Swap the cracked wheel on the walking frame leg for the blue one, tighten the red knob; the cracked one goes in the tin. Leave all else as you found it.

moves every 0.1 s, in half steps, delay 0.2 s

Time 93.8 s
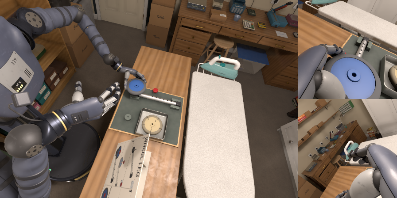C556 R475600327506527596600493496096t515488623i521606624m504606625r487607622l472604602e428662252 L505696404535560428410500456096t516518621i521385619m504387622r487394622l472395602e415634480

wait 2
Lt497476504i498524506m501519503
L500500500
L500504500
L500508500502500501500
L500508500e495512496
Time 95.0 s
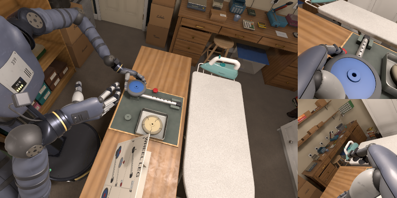C556 R475600327506527596600493496096t515488623i521606624m504606625r487607622l472604602e427662252 L505698404535560428410501456096t516518620i521386619m504387622r487395622l472395602e415637479

L496502502
L496502499
L498502496
L499500494
L501498496
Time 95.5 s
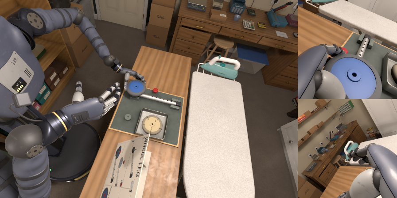C556 R475600327506527596600494496096t515488623i521606624m504606625r487607622l472604602e427662252 L505698405535560428410501456096t516518620i521386619m505387622r487395622l472395602e414637479

L501498496i499523506r501504501
L503500500
L502500504
hold
hold
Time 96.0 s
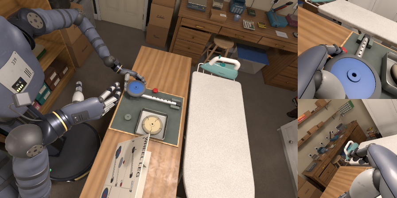C556 R475600327506527596600493496096t515488623i521606624m504606625r487607622l472604602e427662252 L505699404535560428410501456096t515518620i521386619m504387622r487395622l472395602e414638478

hold
L500508500
L500516500
L500520500e492522494
L499522502e490524493
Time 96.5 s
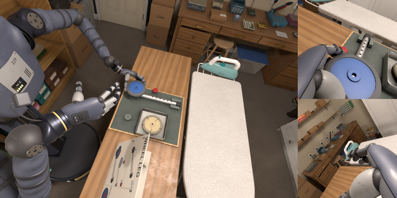C556 R475600327506527596600493496096t515488623i521606624m504606625r487607622l472604602e427662252 L505700404535560428410501456096t515518620i521386619m504387622r487395622l472395602e414638478

L498518499e492520494
L498512499e494514495
L500508500e495510496
L500502500
hold
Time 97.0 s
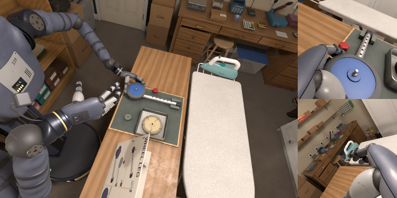C556 R475600327506527596600494496096t515488623i521606624m504606625r487607622l472604602e428662252 L505705404535560428410501456096t515518620i521386619m505387622r487395622l472395602e412643477

hold
Lt502479504i499517505m500515503r501503501
Lt498494502i500505502m500505501r500501500
Lt499501500i500499500m500499500r500499500l500499499
Lt498502499i500499499m500498499r500498499l500498498
Lt498503498i499498498m500497498r500497498l500496497
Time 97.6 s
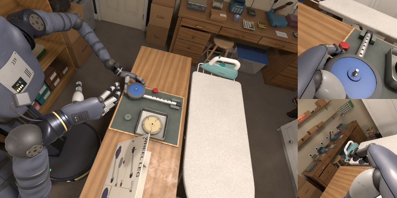C556 R475600327506527596600493496096t515488623i521606624m504606625r487607622l472604602e427662252 L505705404535560428410501456096t518519620i522384619m505386622r487395622l472395602e412644476

Lt499503497i499497497m500497497r500496497l499493495
Lt498510492i499488490m500489491r501487492l498484487
Lt500515487i500488490m500489491r500478485l497482484
Lt499510491m500489491r500482487
Lt500504495r500489491l499494493
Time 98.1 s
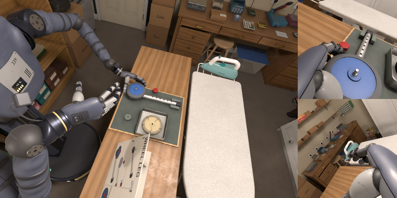C556 R475600327506527596600494496096t515488623i521606624m504606625r487607622l472604602e428662252 L505705404535560428410501456096t515529614i521375612m505377615r487385616l472385594e412644476

Lt500501498l499497496
hold
Lm499500500
L500496500
L500488500
L500478500
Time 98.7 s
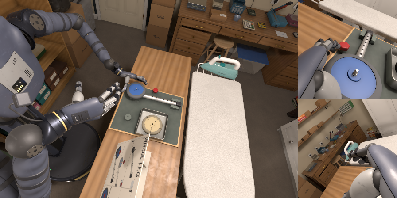C556 R475600327506527596600493496096t515488623i521606624m504606625r487607622l472604602e428662252 L505705404535560428410501456096t516537606i521370607m504369608r487369604l470376585e412644476

L500470500
L500460500
L498454499
L498456499
L500464500
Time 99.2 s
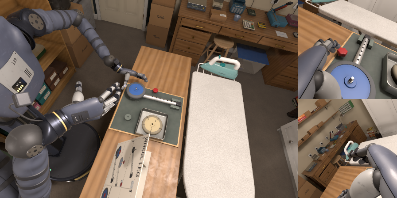C556 R475600327506527596600493496096t515488623i521606624m504606625r487607622l472604602e428662252 L505697404536560428410501456096t516537606i521370607m504369608r487369604l470376585e412639478

L500480500
L500494500
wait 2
Lt500499501i500501501
Lt500495506i501506507m501504503r500509505l499500500
Lt502488511i502511511m502511509r500544511l501518515
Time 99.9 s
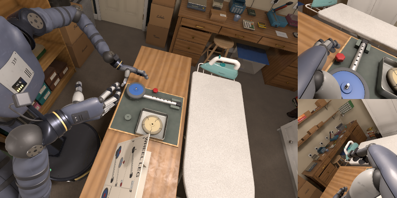C556 R475600327506527596600494496096t515488623i521606624m504606625r487607622l472604602e427662252 L505691404535560428410501456096t516537606i521370607m504369608r487369604l470376585e413635480

Lt499480514i502518513m502514512r501580488l506560517
Lt501482511i502517510m502515511r502574464l509579487
Lt501488507i501513507m501515509r503541457l506560457
Lt500494503l504523461
Lr501502491
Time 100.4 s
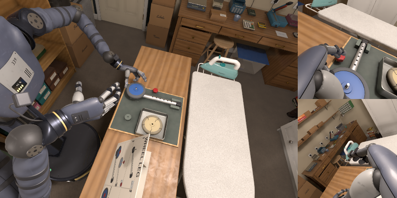C556 R475600327506527596600493496096t515488623i521606624m504606625r487607622l472604602e428662252 L505691404535560428410501456096t516516622i524389622m506386622r489455586l477452591e413635480

Lr500500497l501500497
L512498501506500505500t499492501i500512501m500509499r500500496l500499496
L530496502519500509500t499484501i500515501m500512499
L542496503526502512500t499485501i500513500m500512500
L545496503531502515500t500488500i500512500m500513501
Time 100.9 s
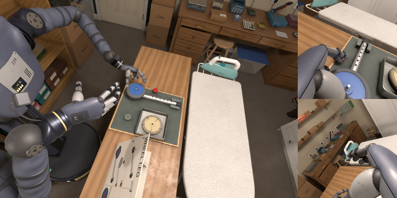C556 R475600327506527596600493496096t515488623i521606624m504606625r487607622l472604602e428662252 L507691405534564431410500456092t515507624i524402626m506399625r490459568l479461561e414634480

L548496503533502516500t500489500i500506500m500512500e561480478
L548496503533502516500t500493500i500505500m500510500
L548496503534502515500t500495500i500504500
L548500503534502515500t500496500m500501500r500500499
L548504503534502515500t501486499i499508500m500505499r500500497l500500498
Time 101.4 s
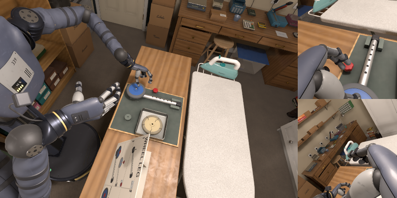C556 R475600327506527596600493496096t515488623i521606624m504606625r487607622l472604602e427662252 L520691407522585453409500458057t515489624i524416625m506417625r490459567l479461560e429630475

L548510503534502515500t500497500i500502500m500503500r500500499l500500499
L548516503534502515500t500504500i500499500m500500501r500500501l501500500
L548520503534502515500m500498500
L546522501531500512500l500500501
L542522501529500511500e545498441
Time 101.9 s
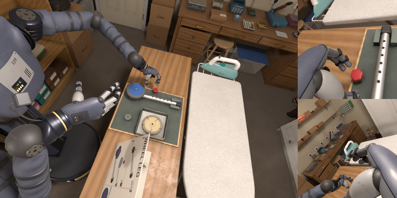C556 R475600327506527596600494496096t515488623i521606624m504606625r487607622l472604602e427662252 L532694409507598482408500460050t515485624i524420625m506420626r490460566l479461559e445630462

L529514501521502508500e536494454
L512504501
hold
hold
L500500500
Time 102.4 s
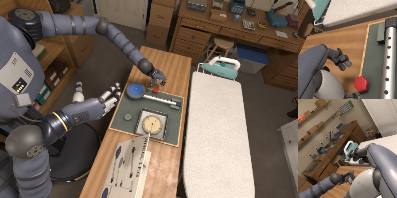C556 R476600327506527596600494496096t515488623i521606624m504606625r487607622l472604602e428662252 L540698410499600500408500461053t515487624i524419625m506419625r490460566l478461560e456629450

hold
L500510500
L500528503
L499544504
L500550503
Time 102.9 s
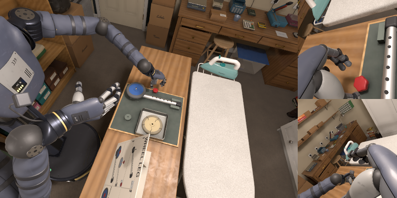C556 R475600327506527596600494496096t515488623i521606624m504606625r487607622l472604602e428662252 L540700410500600500408500461053t515487624i524419625m506419625r490460566l478461560e456630450

L502546501
L500538500
L498524499
hold
L499500502
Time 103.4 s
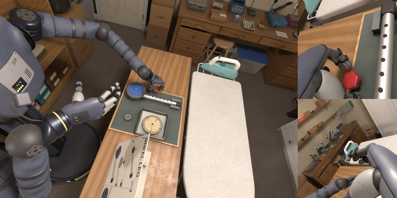C556 R476600327506527596600494496096t515488623i521606624m504606625r487607622l472604602e428662252 L540712410500600500408499461053t515487624i524419625m506419625r490460566l478461560e455636446

hold
hold
Lt500491500i500508500m500508500
L500500500t500487500i500512500m500511500
Lt500488500i500512500m500511500
Lt500499500i500501500m500501500
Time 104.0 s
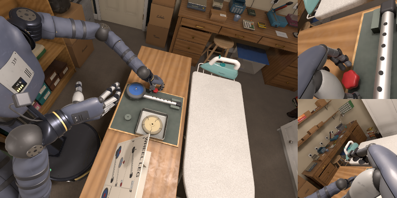C556 R475600327506527596600494496096t515488623i521606624m504606625r487607622l472604602e428662252 L540712410500600500408500461050t515486624i524421625m506421625r490460566l478461560e455636446

L500500500t501489497i499505498m500504498r500500498l501500499
Lt503472490i498513496m499512495r500500497l501500497
Lt505459482i498521493m499520492
Lt504462483i498521493r500500497l501500497
L500498500t504462483i497523493m500521492r500500497
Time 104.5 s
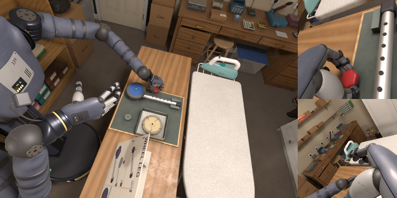C556 R475600327506527596600494496096t515488623i521606624m504606625r487607622l472604602e428662252 L540712410500600500408500461030t515474624i523429625m506430624r490460565l479461559e455636446

L500496500t504462483r500500497l500500498
L500486500r500500497l500500498
L500470500t503462483i498522493m500519492l500500498
L500454500t503465485i498520494m500517493r500499497l500499498
L500440500t503467487i498519495m500516494l500499498e505468514
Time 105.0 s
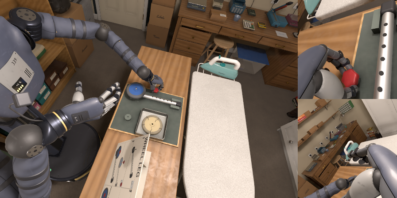C556 R475600327506527596600494496096t515488623i521606624m504606625r487607622l472604602e428662252 L540711410500600500408500461028t516474624i523430625m506431624r490460560l479460555e455636447

L496430499500498500500t502469488i498518495m499515494r500499498l500499498e501462518
L490422497500496500500t502470489i498517495m499515495r500499498e497464520
L469428492500492500500t502472490i498516495m500514495l500499499
L443444486502486501500t502473490m500513495r499499499
L424464482500480503500t502474491i498515496r499498499
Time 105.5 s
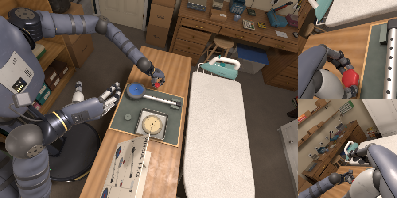C556 R475600327506527596600494496096t515488623i521606624m504606625r487607622l472604602e427662252 L539694410500600500409500459028t515474624i524430625m505431625r490459557l478459552e455628451

L414478479499476502500
L414488479500476500500t502473491e491498513
L421492482502478501500t503471490i498516495m500514495
L435494484500482503500t503470489
L448496487500486503500
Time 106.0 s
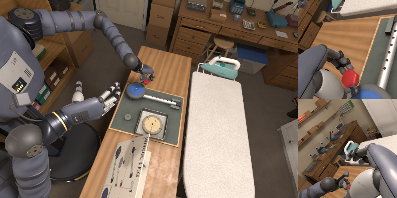C556 R475600327505527596600493496096t515488623i521606624m504606625r487607622l472604602e427662252 L519684405501600500418501443029t515474624i524431625m506431625r490457556l478458551e451625457

L466498492500490503500t503469488i497517495m500515494
L486500495
L497502498
Lt503468488
hold
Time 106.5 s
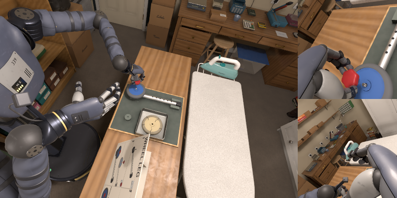C556 R475600327506527596600493496096t515488623i521606624m504606625r487607622l472604602e427662252 L507683403500600500425500434029t515474624i524431625m506431625r490457556l478458551e451626458

L500506500
L498518499
L497528498
L497530498
L498526499
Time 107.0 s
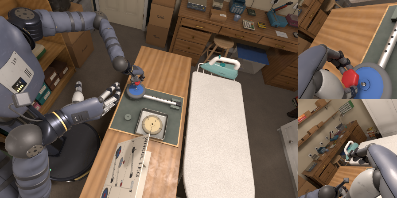C556 R475600327506527596600493496096t515488623i521606624m504606625r487607622l472604602e427662252 L507685402500600500425500434029t515474624i524431625m506431625r490457556l478458551e451627457

L500520500
L499516502e500500500
L499512502
L500510500
L498510499
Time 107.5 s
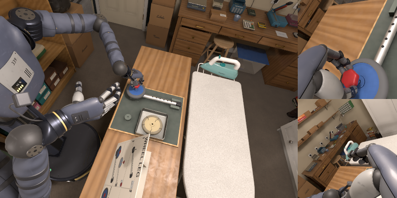C556 R475600327506527596600493496096t515488623i521606624m504606625r487607622l472604602e427662252 L506692402499600500425500434029t515474624i524431625m506431625r490457556l478458551e451630456

L498506499
L500502500
hold
hold
L500502500500516500500
L500502500500536500500
